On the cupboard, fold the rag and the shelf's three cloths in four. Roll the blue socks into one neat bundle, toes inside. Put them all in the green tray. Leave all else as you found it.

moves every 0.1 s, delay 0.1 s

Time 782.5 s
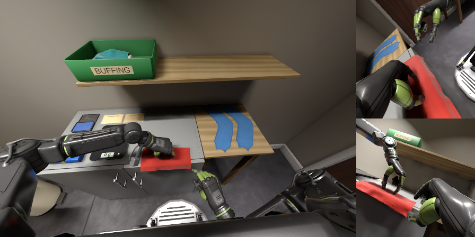C548 R517638291454557568489420559020t515522624i515571625m506544574r490540566l479539560e607602271 L484641312503600500400503497025t515481625i515425626m507457574r490460566l479461560e391580284

hold
L499501499
L500499499
hold
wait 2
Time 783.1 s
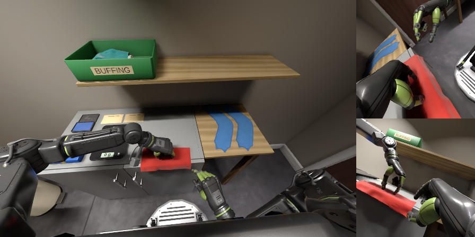C548 R517638291454557568489420559020t515522624i515571625m506544574r490540566l479539560e607602271 L484641312503600500400503497026t515481625i515425626m507457574r490460566l479461560e392580285

hold
hold
hold
L499500500
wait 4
L500500500
L500500502t499501500
L500500503
L499500504
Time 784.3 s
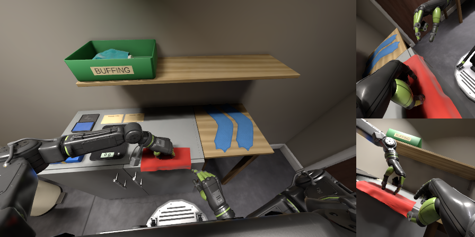C548 R517638291454557568489420559020t515522624i515571625m506544574r490540566l479539560e607602271 L484641312503600500400503497025t515481625i515425626m507457574r490460566l479461560e392580285

L499500505
L500500506
L500500506
L500500507
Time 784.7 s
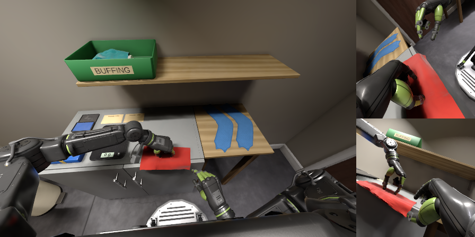C548 R517638291454557568489420559020t515522624i515571625m506544574r490540566l479539560e607602271 L484641315502600500400502497026t515482624i515425626m507457574r490460566l479461560e392580285

L500499508
L500499508
L499500508
L499500507
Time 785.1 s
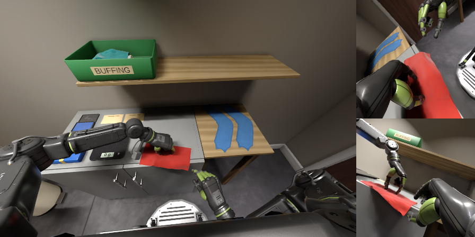C548 R517638291454557568489420559020t515522624i515571625m506544574r490540566l479539560e607602271 L484641318503600500400503497026t515482625i515425626m507457574r490460566l479461560e394580286

L500499506
L500500505
L500500505
L500500504
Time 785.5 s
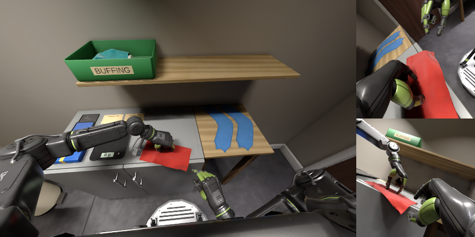C548 R517638291454557568489420559020t515522624i515571625m506544574r490540566l479539560e607602271 L484641321503600500400503497026t515482625i515425626m507457574r490460566l479461560e395580287

L500500503
L499499502t500501499
L499499501
hold
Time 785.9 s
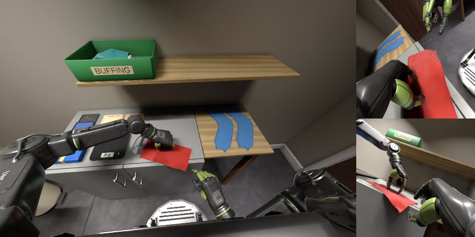C548 R517638291454557568489420559020t515522624i515571625m506544574r490540566l479539560e607602271 L483641323502600500400502498026t515482624i515425626m507457574r490460566l479461560e395580288

Lt500500501
Lt500499501
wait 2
L500498500
L500495500
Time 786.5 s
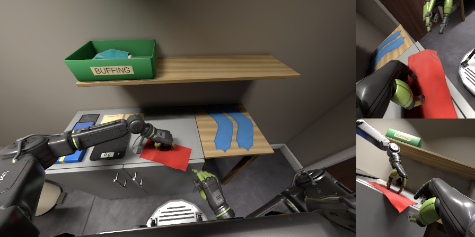C548 R517638291454557568489420559020t515522624i515571625m506544574r490540566l479539560e607602271 L483641323503600500400503497026t515482625i515425626m507457574r490460566l479461560e395580288

L500494499
L500494498
L500496498500502500500
L500498498500504501500
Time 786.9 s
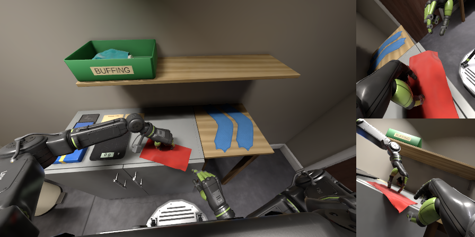C548 R517638291454557568489420559020t515522624i515571625m506544574r490540566l479539560e607602271 L483639323503600500400503498026t515482625i515425626m507457574r490460566l479461560e395579288

L500499496500507501500
L500500495500510501500
L500500495500512501500
L501499495500512501500
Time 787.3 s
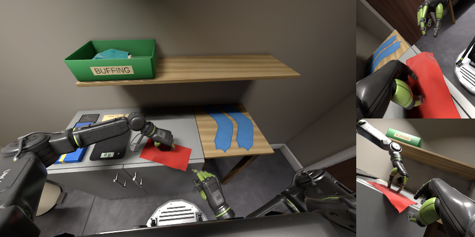C548 R517638291454557568489420559020t515522624i515571625m506544574r490540566l479539560e607602271 L483639322501600500401501510026t515482625i515425626m507457574r490460566l479461560e396579289

L501499495500511501500
L500499495500510501500
L500499496500508501500
L500499497500506500500
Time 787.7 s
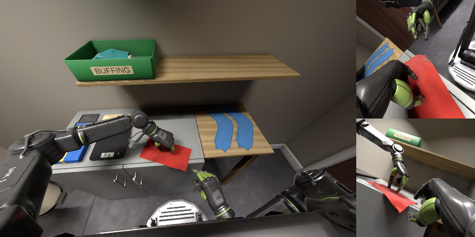C548 R517638291454557568489420559020t515522624i515571625m506544574r490540566l479539560e607602271 L484639320500600500403500525026t515482625i515425626m507457574r490460566l479461560e399579291

hold
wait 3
L500500499
L500501499
L499501499
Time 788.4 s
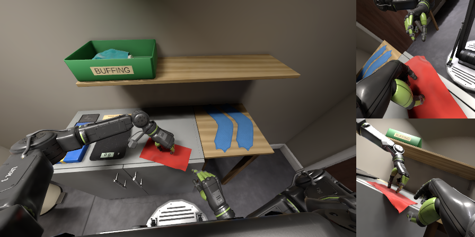C548 R517638291454557568489420559020t515522624i515571625m506544574r490540566l479539560e607602271 L484639320500600500405500530026t515482625i515425626m507457574r490460566l479461560e400580291

L499501499
L500501499
L500501499
L500501499
